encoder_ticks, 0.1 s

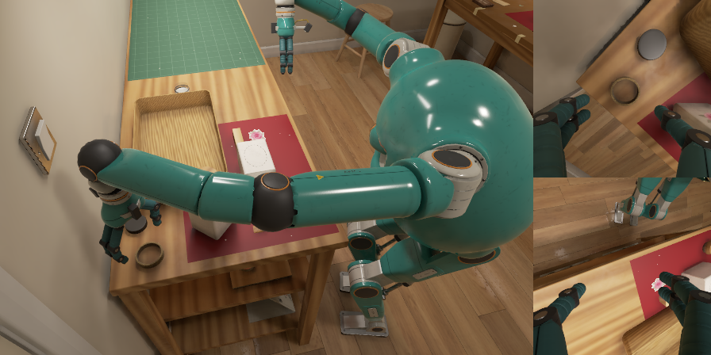R joints 49 83 9 104 -70 111 120, 422 -365 941, -7 34 -94, -11 93 35, 101, tips 0 -60 146, 12 59 147, -12 59 147. L joints 119 53 -84 40 -80 92 -103, 686 309 892, 0 1 -100, -44 -90 -1, 89, tips 0 54 146, 12 -52 147, -12 -52 147. Torso joints 365. Base. Camera 359 691 1542, 8 -67 -74, -99 -12 0
2603,2989,2149,3234,1246,3316,3418,101,0,-60,146,12,59,147,-12,59,147,3400,2646,1091,2505,1138,3098,880,89,0,54,146,12,-52,147,-12,-52,147,365,0,0,2048

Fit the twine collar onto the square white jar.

2700,2899,2052,3221,1247,3308,3407,102,0,-60,146,12,59,147,-12,59,147,3400,2647,1091,2506,1138,3099,879,89,0,54,146,12,-53,147,-12,-53,147,365,0,0,2048
